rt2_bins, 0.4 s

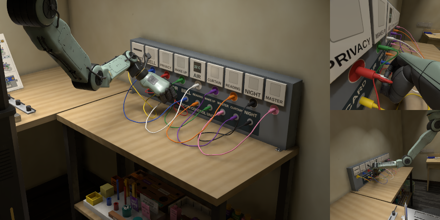R 764 170 854, 52 3 -85, 5 -100 0, 0, tips 22 45 128, 25 66 131, 8 52 81, -13 49 72. Camera -502 -1263 1620, 60 70 -39, 76 -66 0

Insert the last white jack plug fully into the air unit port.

0 128 128 128 128 129 128 255 129 135 123 130 121 123 128 129 126 128 129 126
